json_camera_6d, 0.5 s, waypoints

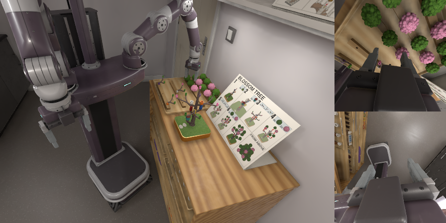R -308 73 554, -6 76 65, -71 42 -56, 94. L 171 -246 1235, -5 76 65, 82 40 -40, 64. Base. Camera 701, 6 -76 -65
{"right": {"position": [-0.308, 0.073, 0.554], "rotation": [0.699, 0.495, -0.515, -0.712, 0.420, -0.562], "gripper": 0.094}, "left": {"position": [0.171, -0.246, 1.235], "rotation": [0.567, -0.515, 0.643, 0.822, 0.402, -0.403], "gripper": 0.064}, "base": [0.000, 0.000, 0.000]}

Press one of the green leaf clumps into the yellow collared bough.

{"right": {"position": [-0.308, 0.074, 0.553], "rotation": [0.699, 0.496, -0.515, -0.712, 0.420, -0.562], "gripper": 0.094}, "left": {"position": [0.182, -0.250, 1.268], "rotation": [0.588, -0.499, 0.636, 0.807, 0.416, -0.419], "gripper": 0.064}, "base": [0.000, 0.000, 0.000]}
